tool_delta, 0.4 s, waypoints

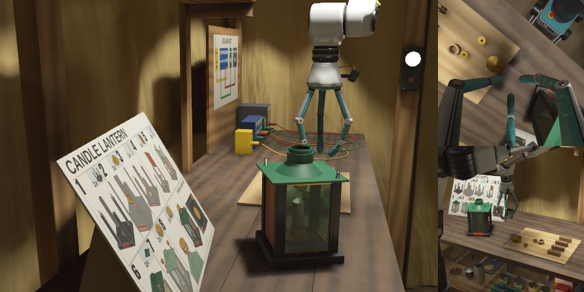R 238 240 1032, 0 100 0, -14 0 -99, 37, tips 0 -25 200, 21 12 199, -22 12 199. Camera 402, 0 22 98, 100 0 0

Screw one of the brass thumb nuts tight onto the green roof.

R519430548500500445501t500501500i500500500m500500500
